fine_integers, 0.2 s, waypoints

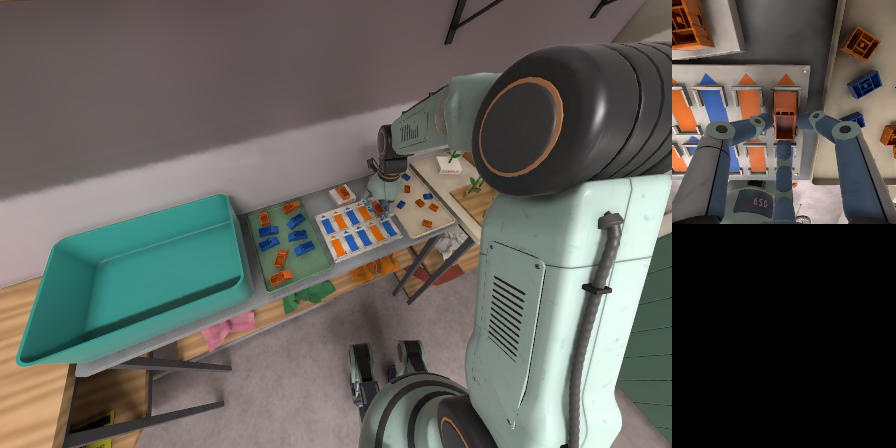R 480 44 31, 2 0 -100, -17 -98 -1, 30, tips 0 -22 147, 20 12 146, -20 11 146. Camera 50 206 592, 56 -3 -83, -6 -100 0
48020,4432,3087,-31258,2741,-243,2964,0,-2228,14653,2027,1196,14630,-1962,1129,14605

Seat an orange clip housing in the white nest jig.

48046,4424,4031,-31257,2736,-249,3145,0,-2333,14665,2017,1185,14610,-2001,1127,14601
